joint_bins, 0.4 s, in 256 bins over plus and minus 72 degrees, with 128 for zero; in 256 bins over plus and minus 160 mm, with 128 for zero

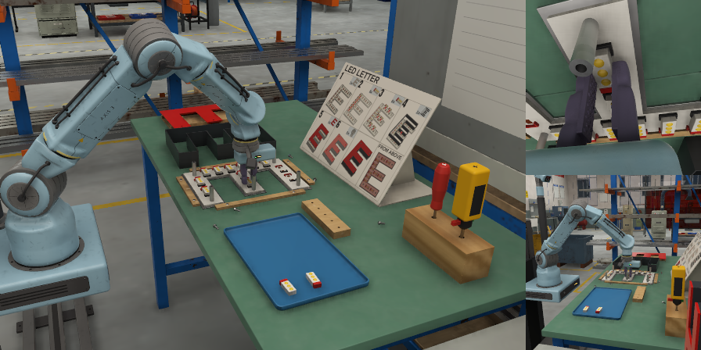R joints 22 40 36 102 -46 56 -76, 573 26 24, 1 0 -100, -100 0 -1, 14. Torso joints 442. Base. Camera 124 -1144 622, 35 83 -42, 92 -39 1

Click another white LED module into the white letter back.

128 128 128 128 128 128 128 0 128 128 128 128
